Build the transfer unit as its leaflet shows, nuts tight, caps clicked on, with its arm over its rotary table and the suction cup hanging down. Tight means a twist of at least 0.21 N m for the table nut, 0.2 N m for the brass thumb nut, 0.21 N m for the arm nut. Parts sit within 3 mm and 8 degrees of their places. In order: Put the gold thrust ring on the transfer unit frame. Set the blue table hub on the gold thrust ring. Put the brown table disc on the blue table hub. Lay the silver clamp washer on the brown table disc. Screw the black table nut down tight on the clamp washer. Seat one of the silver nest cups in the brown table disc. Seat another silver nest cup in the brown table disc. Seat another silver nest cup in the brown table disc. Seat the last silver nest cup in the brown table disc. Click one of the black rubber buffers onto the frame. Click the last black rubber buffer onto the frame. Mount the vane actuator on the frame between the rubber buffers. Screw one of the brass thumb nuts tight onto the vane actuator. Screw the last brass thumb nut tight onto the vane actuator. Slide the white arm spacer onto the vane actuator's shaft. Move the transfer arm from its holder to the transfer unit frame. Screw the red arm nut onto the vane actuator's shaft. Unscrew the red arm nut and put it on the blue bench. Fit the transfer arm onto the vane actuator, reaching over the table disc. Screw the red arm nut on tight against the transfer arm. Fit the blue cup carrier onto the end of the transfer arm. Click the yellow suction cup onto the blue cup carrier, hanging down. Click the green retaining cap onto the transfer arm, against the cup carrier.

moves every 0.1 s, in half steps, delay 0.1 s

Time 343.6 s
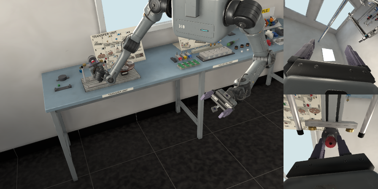C533 R390716707465500594415542468039e469665661 L560664476435472430559540430094e652671586

R499500503538500401500
R500500500537502399500e488478530
R500500500537502399500
R498500501538500401500
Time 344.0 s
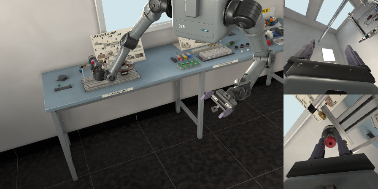C533 R390716708465500594471595489039e467661667 L560664476435472430559540430094e652671586

R500500500537500399500
R502500499537500399500
R500498500538500401500
R500500500536502402500
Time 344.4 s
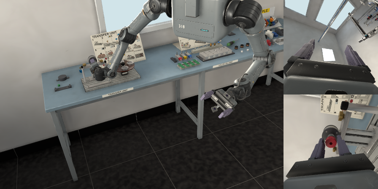C533 R390716708464499593545588518039e464654674 L560664476435472430559540430094e652671586

R500500500536502402500
R498500501535500400500
R498500501535500400500
R500500500538500401500
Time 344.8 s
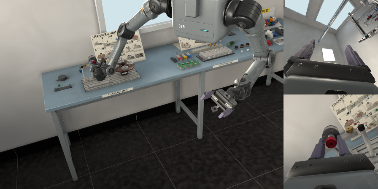C533 R390716708465500594591525534039e462649679 L560664476435472430559540430094e652671586

R500500500538500401500
R500502500537502399500
R500500500535502400500
R500500500536500402500
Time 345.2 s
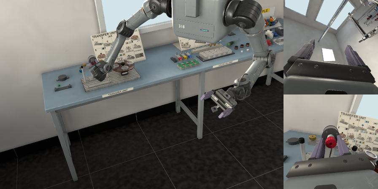C533 R390716708465500594579446529039e462647681 L560664476435472430559540430094e652671586

R500500500536500402500
R500500500537500399500
R500500500537500399500
R500500500536500402500
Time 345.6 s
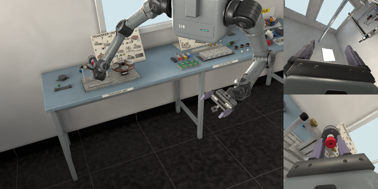C533 R390716708464500593517402506039e461646681 L560664476435472430559540430094e652671586

R500500500536502402500
R500500500538502401500
R500500500538500401500e493504486
R499502498534500407500
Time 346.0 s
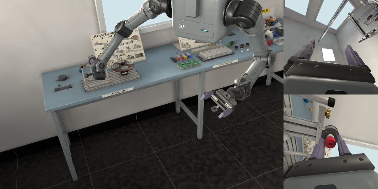C533 R390716708464499593446419479039e459647677 L560664476435472430559540430094e652671586

R500500500521502443500
R500500500506502481500
R500500500
R500500500500500500461
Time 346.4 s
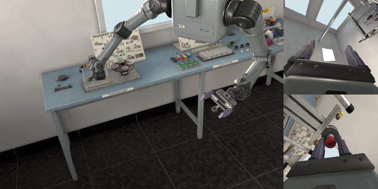C533 R390716708465500594427438472039e458647676 L560664476435472430559540430094e652671586

hold
R500500500
hold
hold
hold
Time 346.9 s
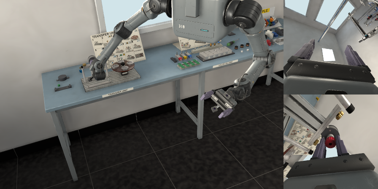C533 R390716708465500594426438472031e458647676 L560664476435472430559540430094e652671586

hold
hold
R499500498484500544500
R499500498468500588500
R499500498463498601500
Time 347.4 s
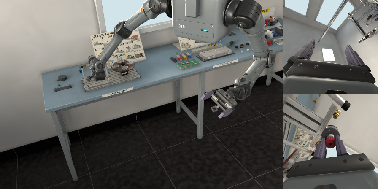C533 R390716708465500594451415482030e459647677 L560664477435472430559540430094e652671586

R497500499463498601500
R499500498461500602500
R499498498463500601500
R499498498463500601500
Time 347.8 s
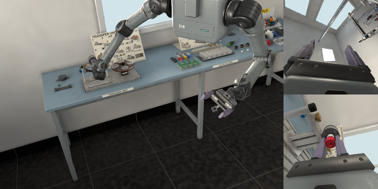C533 R390716708465500594525404510030e461646681 L560664477435472430559540430094e652671586

R499498498464500603500
R497498499464500603500
R499498498464500603500
R499500498464500603500
